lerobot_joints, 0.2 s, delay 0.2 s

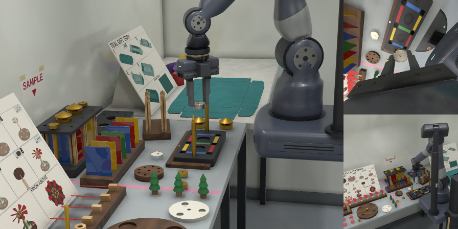R joints -18 15 119 1 46 68, 329 93 173, -1 1 -100, -77 -64 0, 36. Torso joints 536. Base. Camera 36 1616 620, 23 -93 -30, -97 -23 -3
{"j1.pos": -18.4, "j2.pos": 14.9, "j3.pos": 119.0, "j4.pos": 1.0, "j5.pos": 46.4, "j6.pos": 68.1, "grip.pos": 33, "t1.pos": 535.9, "forward.pos": 0.0, "left.pos": 0.0, "turn_left.pos": 0.0}

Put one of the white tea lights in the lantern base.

{"j1.pos": -14.3, "j2.pos": 31.8, "j3.pos": 122.5, "j4.pos": 0.8, "j5.pos": 25.8, "j6.pos": 67.7, "grip.pos": 28, "t1.pos": 535.9, "forward.pos": 0.0, "left.pos": 0.2, "turn_left.pos": 0.0}
